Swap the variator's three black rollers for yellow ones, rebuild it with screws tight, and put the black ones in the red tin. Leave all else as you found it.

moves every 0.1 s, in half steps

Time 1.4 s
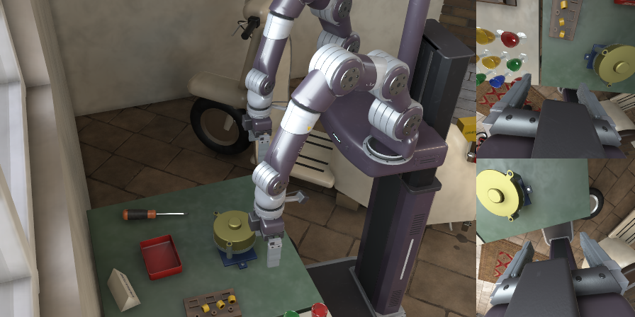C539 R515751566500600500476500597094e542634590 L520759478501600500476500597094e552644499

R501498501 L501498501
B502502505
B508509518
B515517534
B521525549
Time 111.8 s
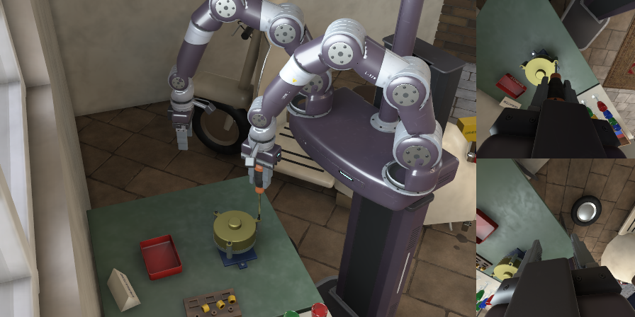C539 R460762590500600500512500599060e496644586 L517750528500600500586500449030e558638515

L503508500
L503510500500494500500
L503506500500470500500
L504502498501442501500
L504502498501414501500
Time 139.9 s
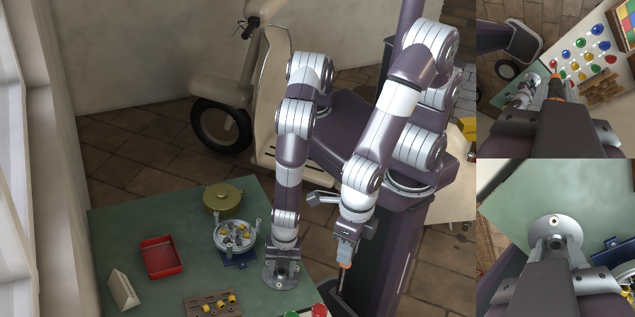C539 R531808497500600500400500507044e535682508 L561729446500600500449500414030e591622484

R502464504
R502428504
R500406503
R496398504500500500476
R476408516500492500500
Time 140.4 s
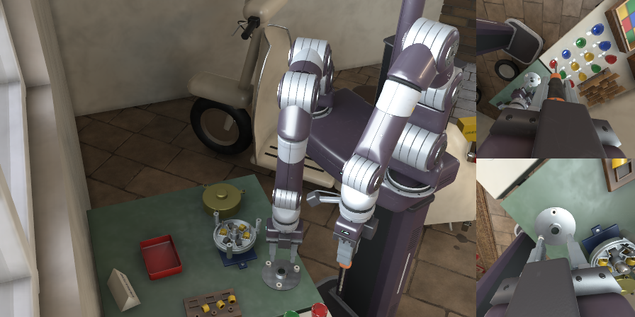C539 R531789498500600499400500507042e535664513 L561729447500600500449500414030e591622484

R451428528500482500500
R428460542500474500500
R412488552503466500500
R406498557503464500500
R410502552500466500500
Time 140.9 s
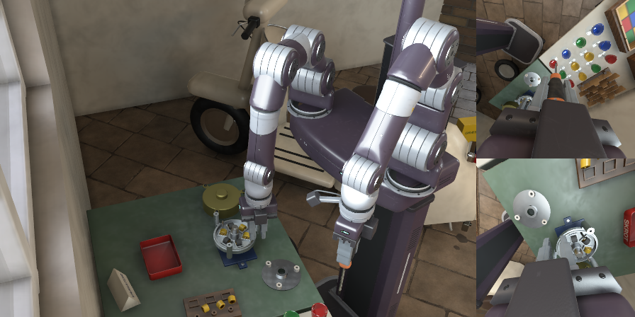C539 R511780509501600500402500481020e520655525 L561729447500600500449500414030e591622484

R435514540499476501500
R461524527500486503500e461522504 Le500502500
R482518513
R496506504501498501500
hold
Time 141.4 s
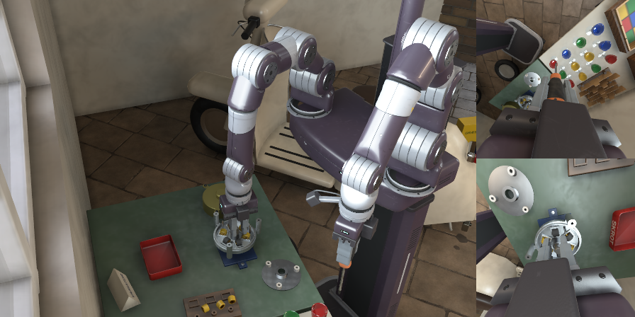C539 R501784515500600500405500469020e511658527 L561729447501600500449500414030e591622484

hold
hold
R500524500
R501550499
R501550499
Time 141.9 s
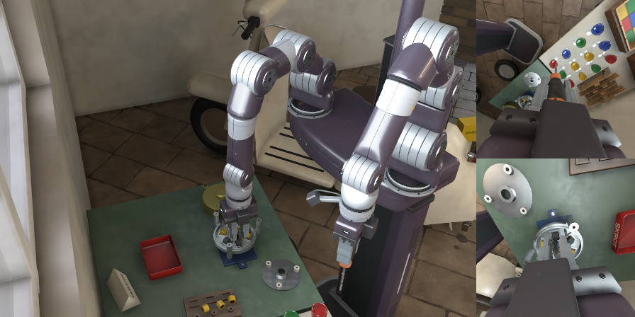C539 R501789514500600500405500469020e510664525 L561729447500600500449500414030e591622484

R501534499499498501500
R501516501
hold
R500500503
R501500501500500500491
